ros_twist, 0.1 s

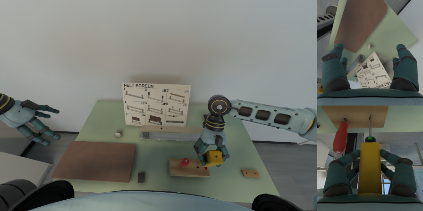R 235 -186 223, -61 1 -79, -1 -100 0, 35, tips 18 -26 130, 19 26 130, -19 27 130, -19 -25 131. L 302 429 312, 10 -14 -98, 82 58 0, 112, tips 19 66 131, 19 -66 131, -19 -66 131, -19 66 131. Base. Camera 129 5 679, 63 3 -78, 5 -100 0

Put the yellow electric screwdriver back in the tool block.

right_twist: {linear: {x: -0.006, y: -0.003, z: 0.015}, angular: {x: 0.00, y: 0.00, z: 0.00}}
right_gripper: {position: 0.020}
right_thumb: {thumb_x: 0.000, thumb_y: 0.000, thumb_z: 0.000}
right_index: {index_x: 0.000, index_y: 0.000, index_z: 0.000}
right_middle: {middle_x: 0.000, middle_y: 0.000, middle_z: 0.000}
right_ring: {ring_x: 0.000, ring_y: 0.000, ring_z: 0.000}
left_twist: {linear: {x: -0.003, y: 0.000, z: 0.001}, angular: {x: 0.00, y: 0.00, z: 0.00}}
left_gripper: {position: 0.112}
left_thumb: {thumb_x: 0.000, thumb_y: 0.000, thumb_z: 0.000}
left_index: {index_x: 0.000, index_y: 0.000, index_z: 0.000}
left_middle: {middle_x: 0.000, middle_y: 0.000, middle_z: 0.000}
left_ring: {ring_x: 0.000, ring_y: 0.000, ring_z: 0.000}
cmd_vel: {linear: {x: 0.000, y: 0.000}, angular: {z: 0.00}}
